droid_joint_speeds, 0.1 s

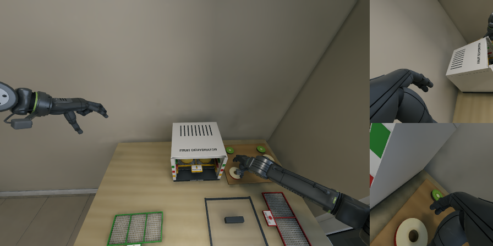R joints 26 60 -56 103 25 -47 55, 489 -298 73, 0 0 -100, 100 0 0, 79, tips 12 -6 104, 20 85 105, 5 85 105, -8 34 55, -18 33 50. L joints 92 83 -79 111 111 -56 -21, 482 297 422, 14 -15 -98, -68 70 -21, 77, tips 13 6 104, 20 -84 105, 5 -84 105, -8 -33 55, -18 -33 50. Torso joints 921. Base. Camera 137 -2 718, 74 -3 -67, -4 -100 0

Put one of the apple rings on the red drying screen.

[-0.10, -0.18, -0.02, -0.30, -0.16, 0.19, 0.01, 0.00, 0.000, 0.000, 0.000, 0.000, 0.000, 0.000, 0.000, 0.000, 0.000, 0.000, 0.000, 0.000, 0.000, 0.000, 0.000, 0.00, 0.00, 0.00, 0.00, 0.00, 0.00, 0.00, 0.05, 0.000, 0.000, 0.000, 0.000, 0.000, 0.000, 0.000, 0.000, 0.000, 0.000, 0.000, 0.000, 0.000, 0.000, 0.000, 0.000, 0.000, 0.000, 0.00]
